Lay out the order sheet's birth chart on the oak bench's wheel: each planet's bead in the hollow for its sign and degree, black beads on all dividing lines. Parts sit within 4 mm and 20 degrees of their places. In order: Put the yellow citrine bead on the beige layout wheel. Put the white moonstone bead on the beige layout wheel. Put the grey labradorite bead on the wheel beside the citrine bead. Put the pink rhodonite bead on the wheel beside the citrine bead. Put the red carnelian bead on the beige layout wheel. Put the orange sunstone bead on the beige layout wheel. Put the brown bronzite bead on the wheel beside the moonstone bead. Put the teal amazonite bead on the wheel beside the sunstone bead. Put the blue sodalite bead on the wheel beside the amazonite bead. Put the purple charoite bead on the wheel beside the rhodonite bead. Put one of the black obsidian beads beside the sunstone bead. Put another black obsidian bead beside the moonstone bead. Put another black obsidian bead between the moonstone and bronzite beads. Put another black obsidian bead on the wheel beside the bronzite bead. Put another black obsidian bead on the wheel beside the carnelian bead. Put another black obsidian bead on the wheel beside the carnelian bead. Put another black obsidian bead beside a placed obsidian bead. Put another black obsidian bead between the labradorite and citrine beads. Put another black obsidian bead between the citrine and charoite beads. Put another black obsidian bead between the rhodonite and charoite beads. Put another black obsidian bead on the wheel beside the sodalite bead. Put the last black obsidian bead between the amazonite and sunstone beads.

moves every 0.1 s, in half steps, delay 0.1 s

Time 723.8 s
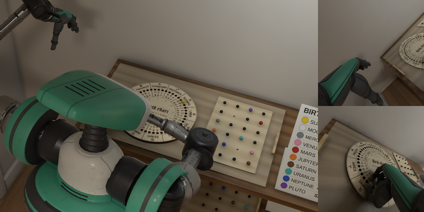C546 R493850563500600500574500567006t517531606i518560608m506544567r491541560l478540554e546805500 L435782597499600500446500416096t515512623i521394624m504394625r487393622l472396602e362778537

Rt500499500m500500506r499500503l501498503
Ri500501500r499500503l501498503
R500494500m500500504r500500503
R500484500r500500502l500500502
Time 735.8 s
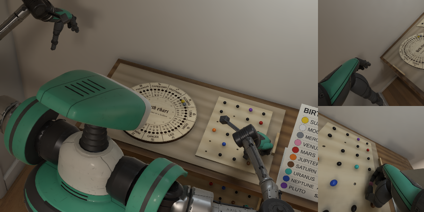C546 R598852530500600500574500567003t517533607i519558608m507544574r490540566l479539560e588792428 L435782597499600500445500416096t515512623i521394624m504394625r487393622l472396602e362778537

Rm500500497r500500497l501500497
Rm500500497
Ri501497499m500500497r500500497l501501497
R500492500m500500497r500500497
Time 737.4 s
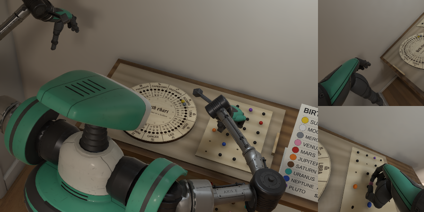C546 R575843555500600500572500569002t517534606i519558608m507544567r490541560l479541554e586794456 L435782597499600500445500416096t515512623i521394624m504394625r487393622l472396602e362778537

R414500587500496500500
R416498589e447500598
R416498586500498500500e439496594
R416498586502498499500e430496588
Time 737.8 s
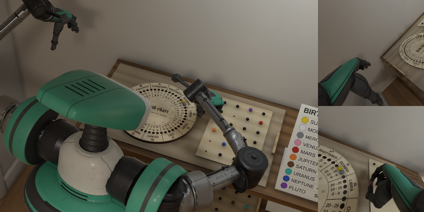C546 R558843572500600500570501571002t517534606i519558608m507544567r490541560l479541554e577795477 L435782597499600500446500416096t515512623i521394624m504394625r487393622l472396602e362778537

R414498587502496499500e420498585
R418500585e415496577
R424504580501496502500e412496569
R435504568
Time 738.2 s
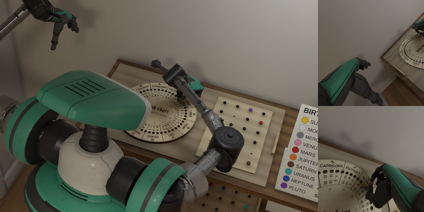C546 R541843590500600499569500572002t517534606i519558608m507544567r490541560l479541554e561794494 L435782597499600500446500416096t515512623i521394624m504394625r487393622l472396602e362779537

R451506552t501501500r500501499
R467506533
R482504520
R492502510502498499500
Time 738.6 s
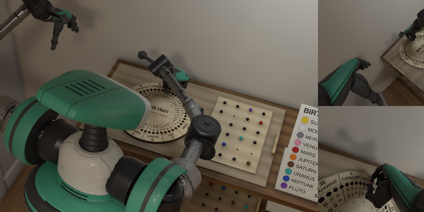C546 R530844601500600499568501573002t518533606i519558608m507544567r490542559l479541554e546794503 L435782597499600500446500416096t515512623i521394624m504394625r487393622l472396602e362778537

R498500504
R498500501
hold
hold
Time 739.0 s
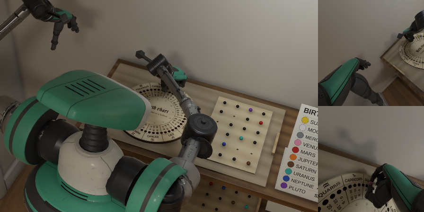C546 R529845602500600500567500574002t518533606i519558608m507544567r490542559l479541554e544794504 L435782597499600500445500416096t515512623i521394624m504394625r487393622l472396602e362778537

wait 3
R502506499
R503514498
R503522498
R502522499
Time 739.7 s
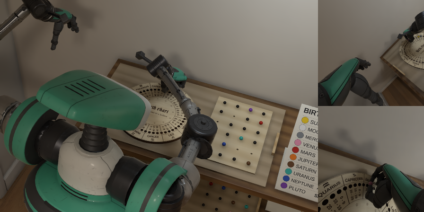C546 R529846602500600500567500574002t518533606i519558608m507544567r490542559l479541554e545794504 L435782597499600500446500416096t515512623i521394624m504394625r487393622l472396602e362778537

R500518500i500499500
R500512500t500499500i500501500
Rt500498500
Rt500497500i500502499
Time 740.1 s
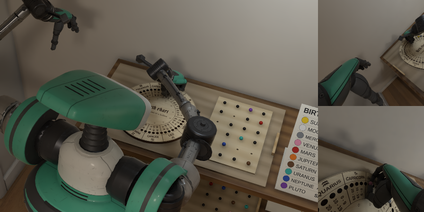C546 R529850602500600500567500574002t518533606i519558608m507544567r490542559l479541554e544796503 L435782597499600500446500416096t515512623i521394624m504394625r487393622l472396602e362778537

Rt500497500i500503500
Rt500495501i499506500m500500501r500500501l500500501
Rt500498500m500500504r500500502
Rt499499500m500500506r500500503l500500503
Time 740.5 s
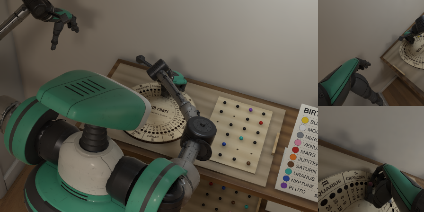C546 R530850602500600500567500574008t518529607i519562608m507544567r490542559l479541554e544796503 L435782597499600500445500416096t515512623i521394624m504394625r487393622l472396602e362778537

Rr500501503l500500503
R500494500m499500504r500500502l500500502
R500484500r500500502l500500502
R505474497r500500502
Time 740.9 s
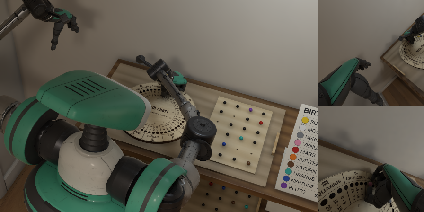C546 R530850602500600500567500574011t517528607i518565608m507544573r490542563l478541557e544796503 L435782597499600500445500416096t515512623i521394624m504394625r487393622l472396602e362778537

R511470492r500500502
R527472486500502500500t500499500i499501500r500499501l500499501
R545478481r500499501e542488480
R567486470e559492469
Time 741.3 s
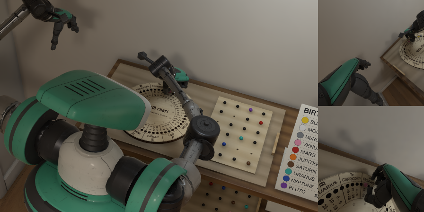C546 R532845601500600500568500574011t517528607i518565608m506543574r490542565l478540558e547794502 L435782597500600500445500416096t515512623i521394624m504394625r487393622l472396602e362778537

R586494462i500501500r500499501l501499501e571498458
R598498456500502500500e572502449
R602500453e568502447
R600498454
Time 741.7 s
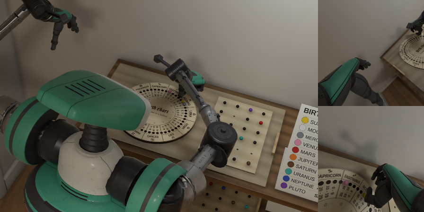C546 R548843594500600500568499573012t517527607i517567608m506543574r490540566l479539559e560794495 L435782597499600500445500416096t515512623i521394624m504394625r487393622l472396602e362779537

R600500454
R600500454500502500500
R601498456
R600500454e540494445
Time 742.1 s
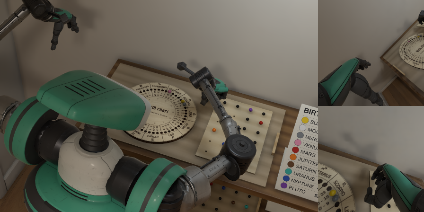C546 R570843584500600501569499572013t517527607i517567608m506543574r490540566l479539560e574795480 L435782597500600500445500416096t515512623i521394624m504394625r487393622l472396602e362778537

R600498454500502500500e537492448
R602498453e532494448
R600500454e527498452
R599502457500502500500e522498455
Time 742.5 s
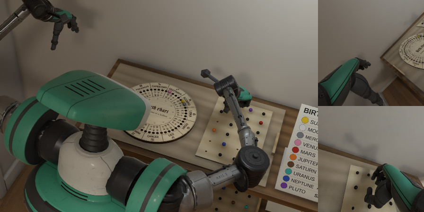C546 R588843576500600500570500572013t517527607i517567608m506543574r490540566l479539560e579794472 L435782597499600500446500416096t515512623i521394624m504394625r487393622l472396602e362778537

R593508459e518500463
R578512465
R559512473
R539510482
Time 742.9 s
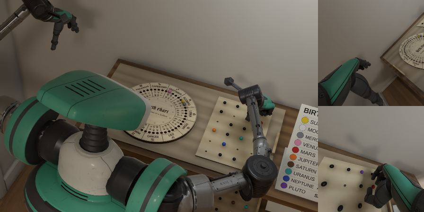C546 R608845567500600500570500571013t517527607i517567608m506543574r490540566l479539560e584794464 L435782597499600500445500416096t515512623i521394624m504394625r487393622l472396602e362779537

R524508488500502500500
R511504495
hold
R502500499
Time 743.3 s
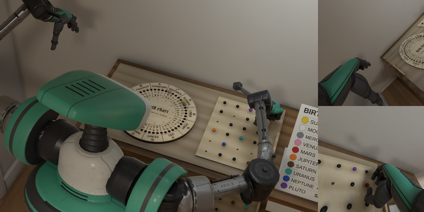C546 R612846565500600500571500571013t517527607i517567608m506543574r490540566l479539560e584794463 L435782597499600500446500416096t515512623i521394624m504394625r487393622l472396602e362779537

hold
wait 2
R497508502
R494516502
R496524501
